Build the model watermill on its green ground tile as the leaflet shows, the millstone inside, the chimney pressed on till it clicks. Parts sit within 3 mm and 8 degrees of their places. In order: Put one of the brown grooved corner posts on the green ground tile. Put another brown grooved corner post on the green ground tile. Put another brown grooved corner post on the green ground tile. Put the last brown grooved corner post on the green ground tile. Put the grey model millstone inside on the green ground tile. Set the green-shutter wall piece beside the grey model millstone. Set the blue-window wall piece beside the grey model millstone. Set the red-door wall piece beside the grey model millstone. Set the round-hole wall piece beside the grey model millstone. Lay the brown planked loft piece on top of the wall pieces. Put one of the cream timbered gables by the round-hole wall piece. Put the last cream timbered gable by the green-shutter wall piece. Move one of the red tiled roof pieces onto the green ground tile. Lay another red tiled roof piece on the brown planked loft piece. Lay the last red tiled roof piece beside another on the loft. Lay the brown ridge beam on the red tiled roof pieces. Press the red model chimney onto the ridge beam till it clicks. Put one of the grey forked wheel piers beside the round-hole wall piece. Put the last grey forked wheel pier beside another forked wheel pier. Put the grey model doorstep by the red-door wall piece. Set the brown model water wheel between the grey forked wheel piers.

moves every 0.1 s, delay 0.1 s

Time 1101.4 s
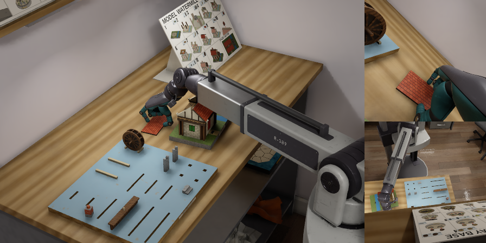C534 R473775654499600500409500541028t515514609i515582610m507532574r492529567l483531559e514725626

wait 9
R500502500
R500499500
R499496500
R499493499
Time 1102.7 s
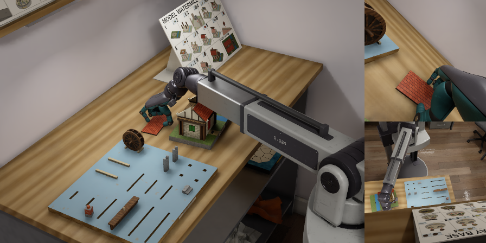C534 R473775654500600500409500540027t516515609i515581610m507532573r492529566l483531558e515724626

R499492500r499501498
R499492500i500499499
R500492500t500497498i500504498m499504514r499502512l499501512
R500494500t500501497i500501495r499502512
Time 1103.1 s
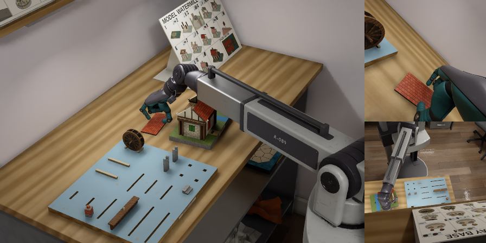C534 R473772654500600499409501540022t516518609i516577610m507532573r492529566l483531558e514722626

Ri500500496
R499500500t501504498i501497497
Rt501504498i501497499l500501502
Rt501504498i501496500
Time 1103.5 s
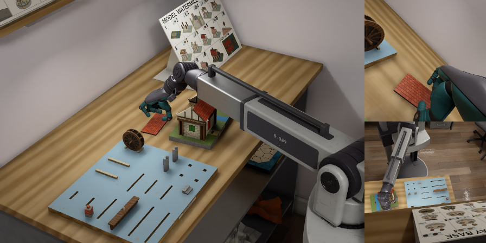C534 R474770654500600499409501540022t516520606i516577605m506536587r491531578l482532570e514720626

Rt500504498i500495500
Rt500504499i500495500
Rt500504500i500495500
Rt501504500i501495500
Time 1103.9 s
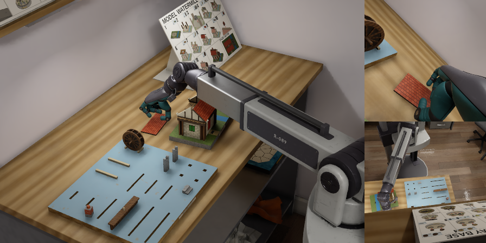C534 R473770654500600499409501540014t517524604i517572605m506536587r491531579l482532570e514720626

Ri501495500
Ri501495500
Rt500502500i500495499
Rt500502500i500495499
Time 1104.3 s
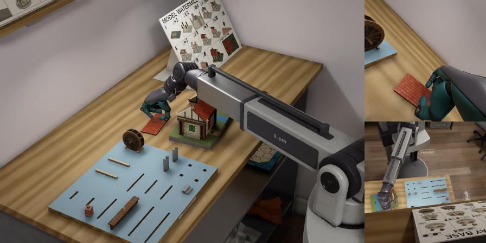C534 R473770654500600499409501540008t518528604i518566605m506536587r491531579l482532570e514720626

Rt500503500i501495499
Rt500503500i501495499
Rt500503500i501495499
Rt500503500i500495499
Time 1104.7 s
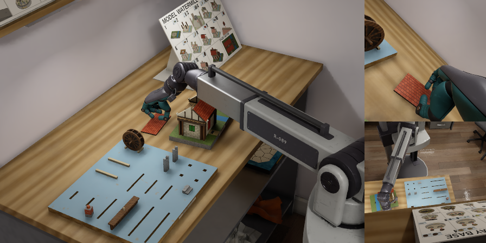C534 R473771654500600499409501540002t517531604i519560604m506536587r491531579l482532570e514720626

Rt500503500i500495499
Rt500504500i500496499
Rt500504500i501496499
Rt500504500
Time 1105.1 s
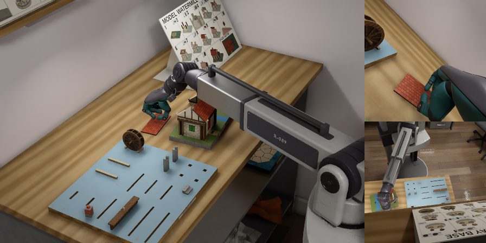C534 R473771654500600499409501540000t517536604i519555603m506536587r491531579l482532570e514720626

Rt500498500i499507502
Rt500494500i498511502
Rt500490501i497514502
Rt499491499i498512501
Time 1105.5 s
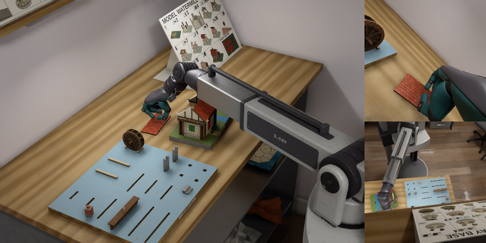C534 R473771654500600499409501540000t517534604i519561605m506536587r491531579l482532570e514720626

Rt499490501i499511500
Rt499490502i499511500
Rt499489503i498511503
Rt498488507i498510508
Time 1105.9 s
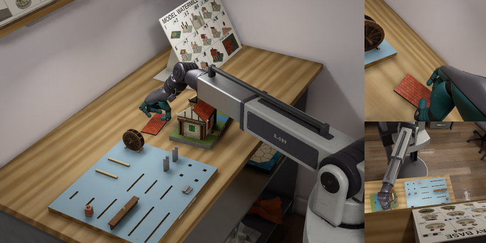C534 R473771654500600499409501540019t516522606i517576605m506536587r491531579l482532570e514720626

Rt499490508i499508509
Rt499493506
Ri500502502
hold
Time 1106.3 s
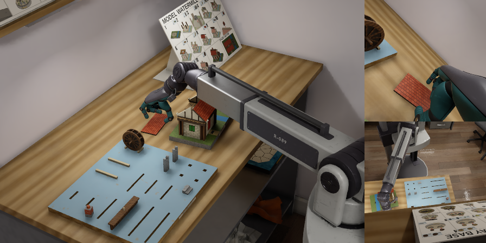C534 R473771654500600499409501540036t515509614i515585614m506536587r491531579l482532570e514720626

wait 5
R499502500
R498505501500501500500
R497506501
R498506500
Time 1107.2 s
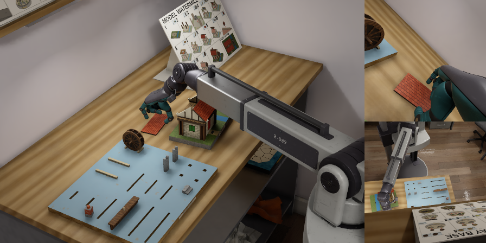C534 R473771654500600499409501541036t515509614i515585614m506536587r491531579l482532570e514721626

R499504499501500500500
hold
hold
hold
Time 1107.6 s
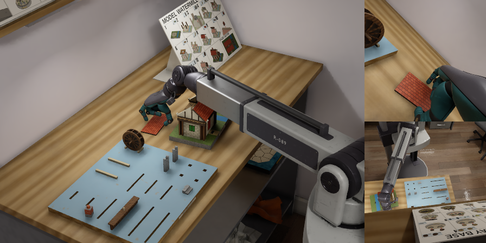C534 R473773654500600500409500541036t515509614i515585614m506536587r491531579l482532570e514723626

hold
R499501500
R499502500
R499503500
R500503500
R500502500
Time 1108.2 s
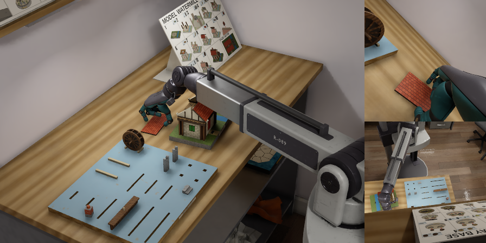C534 R473774654500600500409500541036t515509614i515585614m506536587r491531579l482532570e514723626

R500502500
R499502500
R499500500
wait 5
R499501500499500498500
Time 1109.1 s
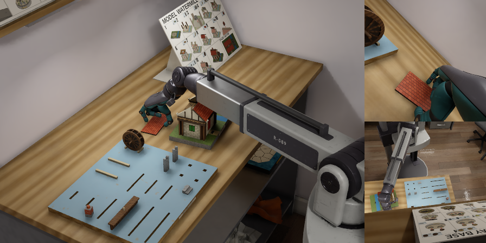C534 R473774654500600500409500541036t515509614i515585614m506536587r491531579l482532570e514724626

R499502500498500497500t500502497i500498497
R499503500t500502500i500497500
Rt500506500i500493500m500499497r500499496l501500498
R500503500500500499500t501506499i501493499m500498496l502499496
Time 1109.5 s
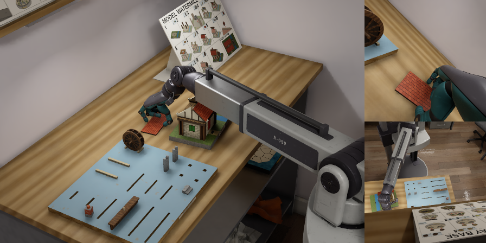C534 R473774654502600498409503541034t515511613i515585613m506536587r491531579l482532570e513723627

Ri501493499m500498496r500499496
Rm501498496r500499496l502499496
Rm501498496r500499496l501499496
Rt500502500m501499496r500499496l501499496
Rm500499496r500499496l501500497
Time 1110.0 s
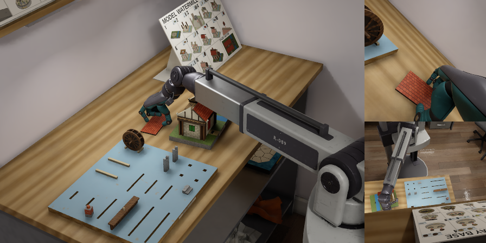C534 R473775654503600499409503541028t515515611i515582612m507534581r491530574l483531564e512723627

Ri501495499m500499496r500499496l501500498
R500503500501500501500m500499496r500499496l500500498
R500503500502500503500t500502499m500499496r500499496
Rm500500497r500500496l500501499
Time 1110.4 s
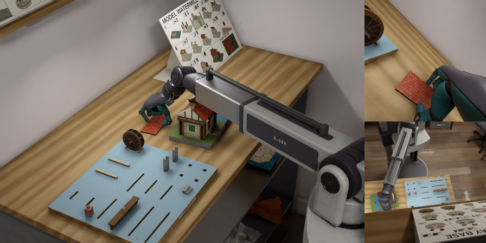C534 R473775654502600499409502542026t515515611i516581612m507532576r492529569l483530560e513724626

R500503500t500502500i500497500
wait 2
R499500500m500500499r500500497
hold
Rt500502499i500497499
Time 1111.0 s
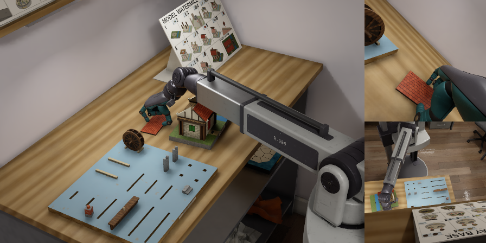C534 R473774654500600500409500541025t515515611i516580611m507532573r492529567l483531559e514724626

Rr500501498
R499500500
hold
hold
